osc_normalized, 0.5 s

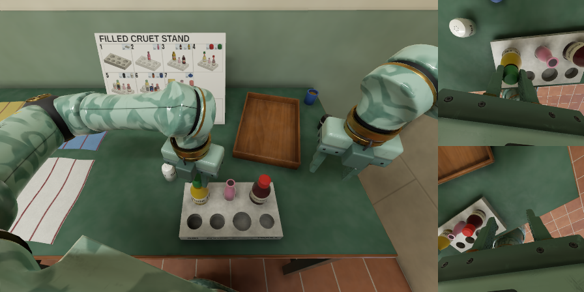R 429 -128 978, 0 1 -100, 1 -100 -1, 55. L 340 143 930, 0 0 -100, 1 -100 0, 27. Base. Head 19 52. Camera 151 25 1333, 58 20 -79, 33 -94 0

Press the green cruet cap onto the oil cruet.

[0.000, 0.000, 0.000, 0.000, 0.000, 0.000, 0.01, 0.000, -0.001, -0.050, 0.000, 0.000, 0.000, 0.99, 0.000, 0.000, 0.000, 0.000, 0.000]
